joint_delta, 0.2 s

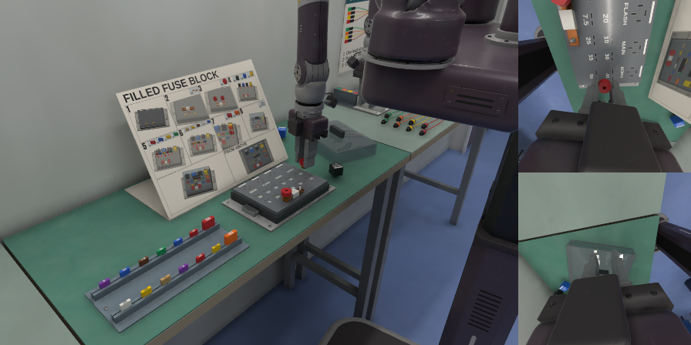R joints 37 39 43 100 -9 -2 71, 292 -362 131, 0 1 -100, -99 16 0, 26. L joints -38 74 -1 114 2 -7 103, 313 -10 79, 0 0 -100, 92 -39 0, 23. Torso joints 893. Base. Camera -96 810 554, 48 -72 -49, -83 -56 1

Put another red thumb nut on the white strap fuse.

L523479527534497460666490 B500500500
